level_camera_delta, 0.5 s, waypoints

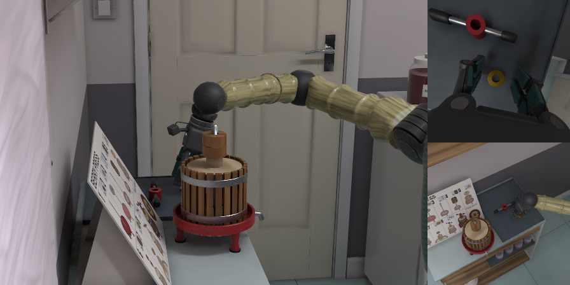R -81 638 1836, -31 95 -3, -10 0 100, 64. Camera 685, 0 28 96, 100 -1 0

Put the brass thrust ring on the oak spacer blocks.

R497514500500500500500
